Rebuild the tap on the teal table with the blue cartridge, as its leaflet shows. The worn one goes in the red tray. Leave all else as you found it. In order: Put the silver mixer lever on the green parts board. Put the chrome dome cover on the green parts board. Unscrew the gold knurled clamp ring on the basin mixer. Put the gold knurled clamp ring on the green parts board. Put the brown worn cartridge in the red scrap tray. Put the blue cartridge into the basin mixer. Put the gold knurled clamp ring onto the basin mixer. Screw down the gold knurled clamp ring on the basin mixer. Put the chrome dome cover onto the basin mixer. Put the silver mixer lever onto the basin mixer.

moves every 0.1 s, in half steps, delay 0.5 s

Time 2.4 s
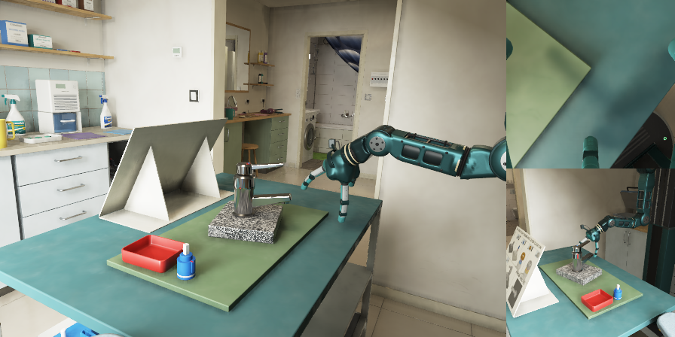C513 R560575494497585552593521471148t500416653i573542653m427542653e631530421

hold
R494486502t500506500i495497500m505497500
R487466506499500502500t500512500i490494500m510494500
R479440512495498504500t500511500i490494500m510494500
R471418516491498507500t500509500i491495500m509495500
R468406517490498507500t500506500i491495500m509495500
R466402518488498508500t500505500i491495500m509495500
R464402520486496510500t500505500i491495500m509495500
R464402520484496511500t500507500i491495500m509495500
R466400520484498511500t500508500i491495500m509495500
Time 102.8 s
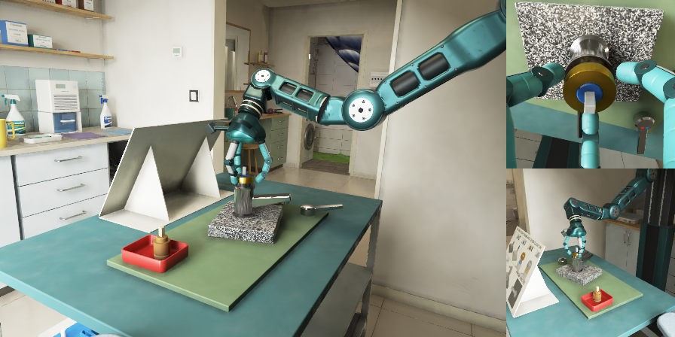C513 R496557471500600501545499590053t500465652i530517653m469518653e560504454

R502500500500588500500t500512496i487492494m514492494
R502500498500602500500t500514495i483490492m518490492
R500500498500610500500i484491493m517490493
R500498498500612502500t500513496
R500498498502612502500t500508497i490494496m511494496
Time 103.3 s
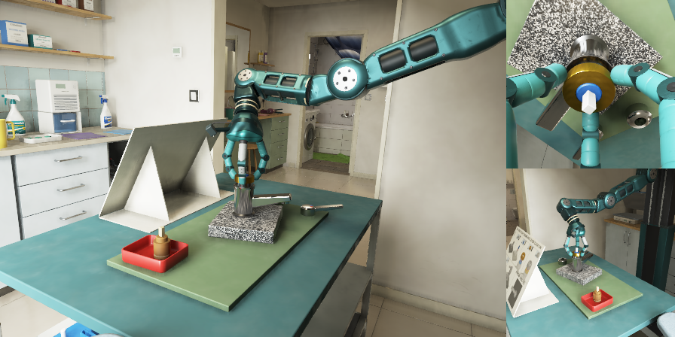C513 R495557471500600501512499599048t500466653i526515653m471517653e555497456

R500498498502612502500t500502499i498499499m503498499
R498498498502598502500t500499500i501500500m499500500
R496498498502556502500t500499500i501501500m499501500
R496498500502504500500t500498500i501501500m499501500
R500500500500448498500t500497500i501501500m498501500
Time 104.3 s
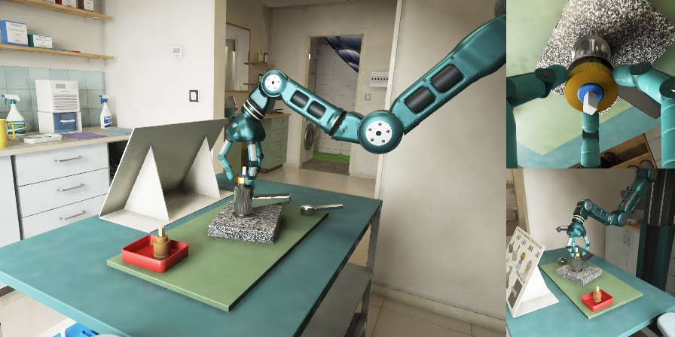C513 R496557470500600500599500488050t500466652i528516652m471517652e570522443

R498500500498398500500t500504501i497498501m504498500
R498498502498408498500
R500498500500438500500t500504500i499500500m504498500
Rt500502499i497498499m503498499
R500500500500526500500t500507497i491495496m509495496
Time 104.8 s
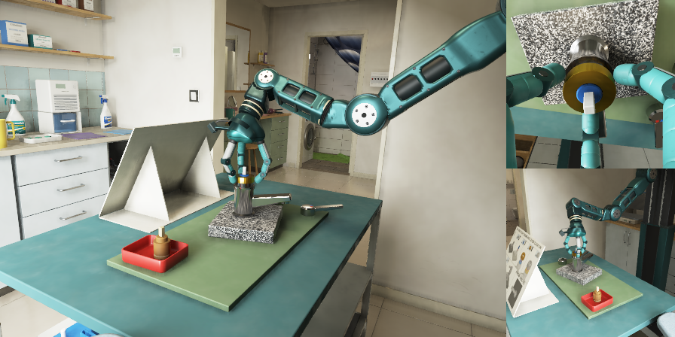C513 R496557471500600501567499575054t500464652i530517652m469518652e564512451

R500500500500568500500t500512496i484491494m515491494
R502500500500592500500t500513495i484491493m517490493
R502500500500604500500t500513496
R500500498500610500500i485492494
R500498498500612502500
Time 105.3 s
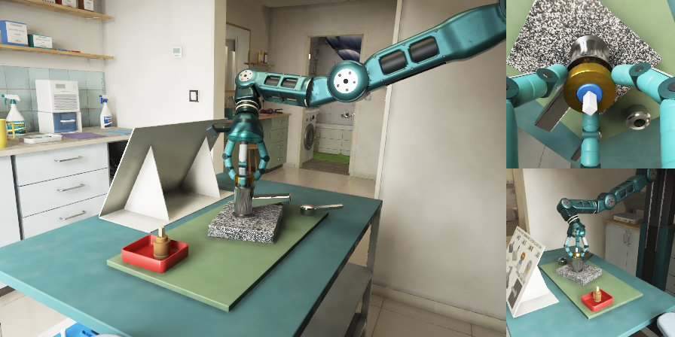C513 R496557471499600501506499600048t500467653i527516653m472516653e555496456

R500498498500612502500t500507498i492495497m509495497
R500498498500612502500t500501500i499499500m501499500
R498498498502590502500t500499500i501500500m499500500
R498500498502546500500t500498500i501501500m499501500
Rt500498500i501501500m499501500
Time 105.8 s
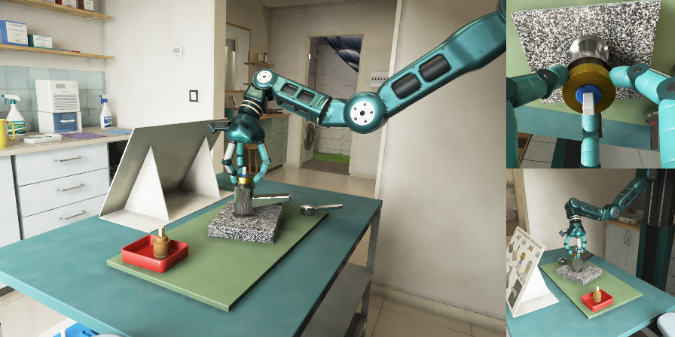C513 R496557471501600500584499554044t500469652i525515652m473516652e567517448

Rt500497500i501501500m498501500
R500500500i501501499
hold
R502500500500480500500
R502502500500436498500
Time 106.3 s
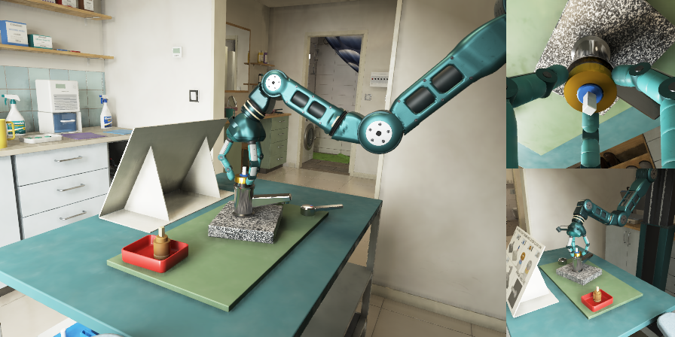C513 R496557471499600500599501484049t500467652i528516652m471517652e570522442

R500500502500402498500i502501501
R498500502500390500500t500499500m499500500
R500500502498390500500i502501501
R500500500498388500500
R498498500498392500500t500505500i496498500m504497500
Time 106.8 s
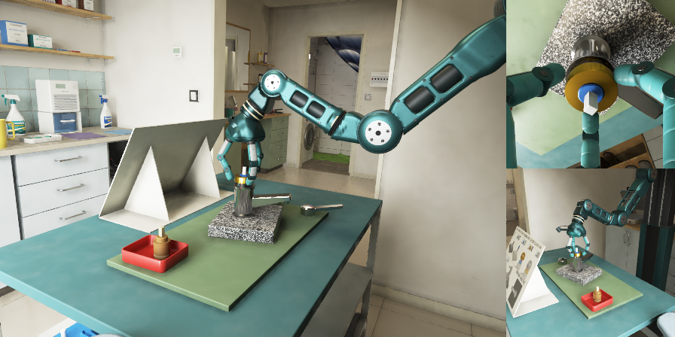C513 R496557470500600500600500490053t500464652i529517652m469518653e570522443

R498498500500400500500t500505500
R500498500500412500500t500505500i496497500m504497500
R500500500498444500500t500499500i496498500m505497500
R500498500498486500500t500499500i499499500m501500500
R500500500500536500500t500505499i494497498m507496498
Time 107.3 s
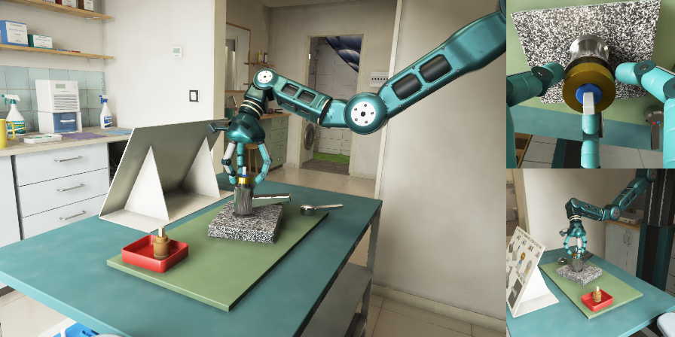C513 R496557471500600501555499584056t500463652i531518653m469518653e561507453

R500500500500574500500t500512497i488493495m513492495
R502500498500596500500t500515495i483490493m518489492
R502500498500606500500i484491493
R500500498500610500500
R500500498502612502500t500513496i486492494m516491493
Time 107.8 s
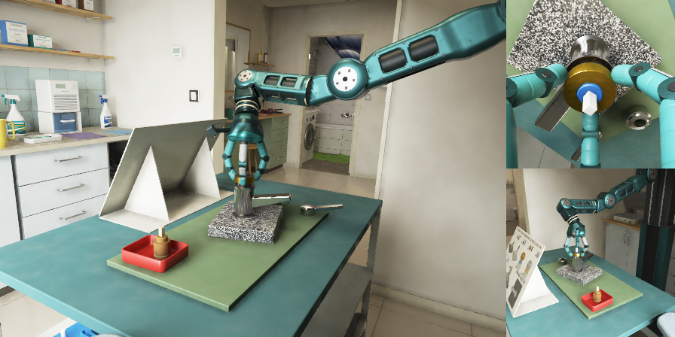C513 R496557471500600500511500599048t500466653i527516653m472516653e556499456

R500500498502612502500t500506498i493496497m508495497
R500500498502612502500t500499500i500500501m500500501
R498498498502582502500t500499500i501500500m499500500
R498498500502538500500t500498500i501501500m499501500
R498500500500480498500t500498500i501501499m499501499
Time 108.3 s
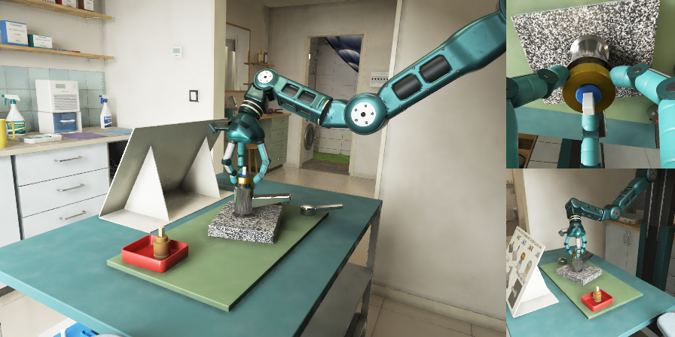C513 R496557471501600500586499551045t500468652i525515652m473516653e568517448

R500502500500428498500t500497500i502501499m497502499
R500500502500398500500i502501500m497502500
R500500502500390500500i502501500
R500500502500388500500t500499500i502501500
R500500500500388500500t500501500i500500501m501500500
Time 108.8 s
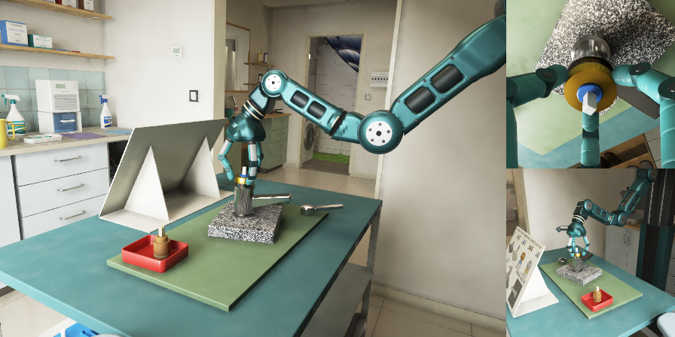C513 R496557471500600500599500487050t500466652i528516653m471517653e570521443

R498498500498394500500t500505500i496498500m505497500
R498498502498402500500
R500498502500418500500t500505500i495497500m505497500
R500500500500452500500t500500499i496498500m501500500
R500500500500496500500t500504499i496498499m505497498
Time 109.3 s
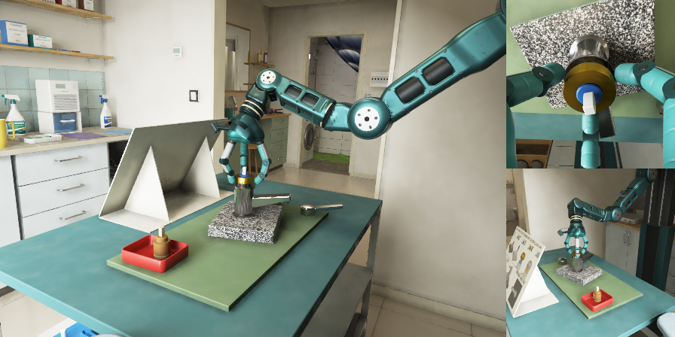C513 R496557471500600501568499573055t500464652i531518652m468518653e563510452

R500500500500544500500t500509497i490494496m512493495
R502500500500578500500t500514496i485491493m518489493
R502500500500598500500i484491493m518489493
R500500500500608500500t500513496
R500498500500612502500
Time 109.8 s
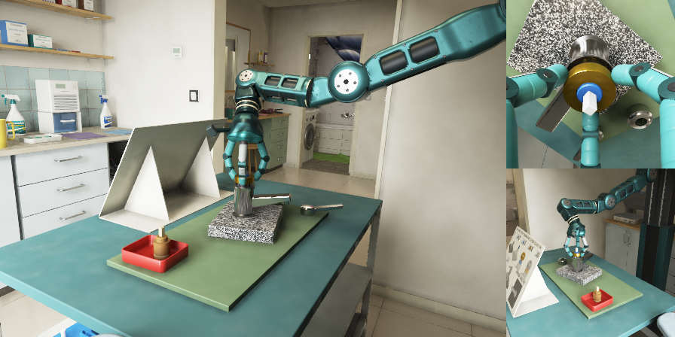C513 R496557471500600501507499600048t500467652i527515653m471517653e555496456

R500498500500612502500t500511496i487492494m515491494
R500500498500612500500t500504499i494497498m506496498
R500500498502608500500t500499500i501500500m499500500
R498498498502574502500t500499500
R498498498500526502500t500498500i501501500m499501500
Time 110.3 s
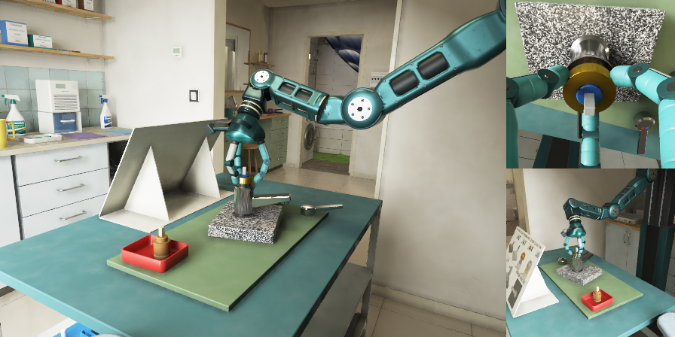C513 R496557471501600500577499564045t500469652i526515652m473516652e566515450

R500500500500468498500t500497500i501501500m499501500
R502502500500418498500t500496500i502501500m497502500
R502502500500394498500
R500500502500388500500i503502500
R498498500498388500500
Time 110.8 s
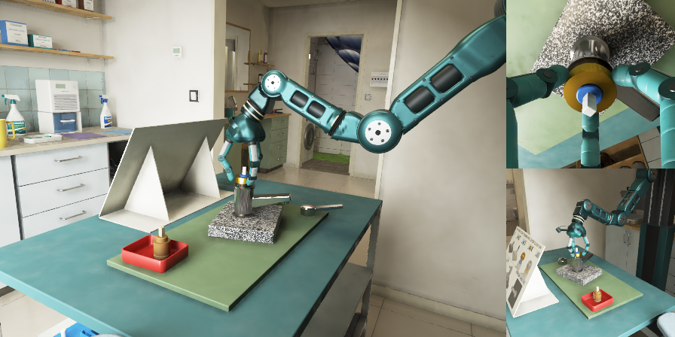C513 R496557471499600500599501485049t500468652i528516653m471517653e570522442

R500500500498390500500t500501500i498499500m502499500
R500500500498396500500t500505500i495497500m505497500
R498500500500404500500
R498498500500424500500t500505500i495497500m505497500
R500498500498460500500t500499500i495497500m501499500
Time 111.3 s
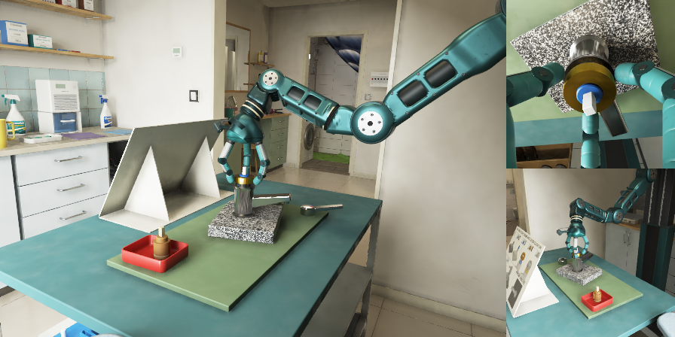C513 R496557471500600501579499561056t500463652i531518653m468518653e565513451

R502498500500488500500t500504499i494497498m506496498
Rt500509497i489493495m513493495
Rt500515495i483490492m518489492
hold
R500498500500514500500t500513496
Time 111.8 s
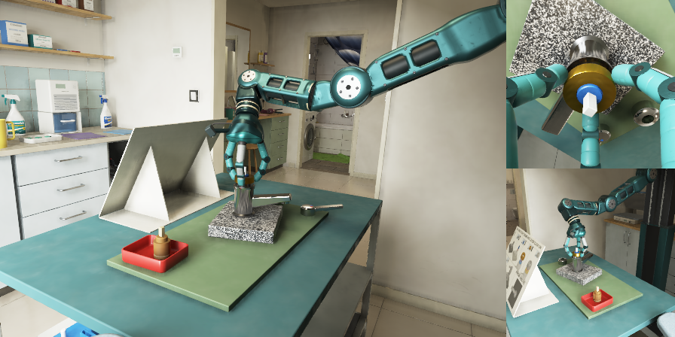C513 R496557471500600501511499599048t500467653i527516653m471517653e556497456

R500498500500550500500
R500498500500582500500
R500498500500598500500
R500500500500608502500
R500498500500612502500
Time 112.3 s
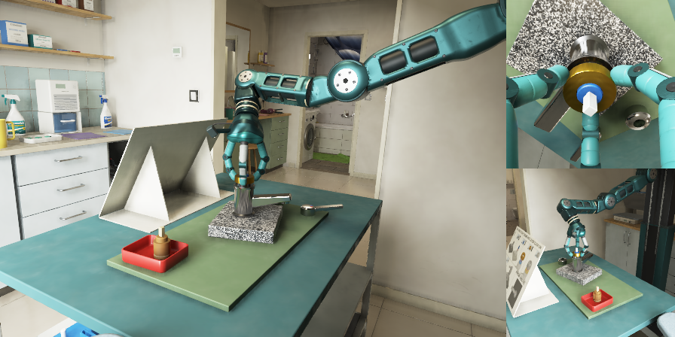C513 R496557471500600501507499600045t500469652i526515653m473516652e555497456

R500498500500610502500t500510497i487492495m514492495
R500500500500612500500t500504499i495497498m505497498
R500498498500606500500t500499500i501500500m499500500
R498498498502570502500t500499500
R498498500502522502500t500498500i501501500m499501500
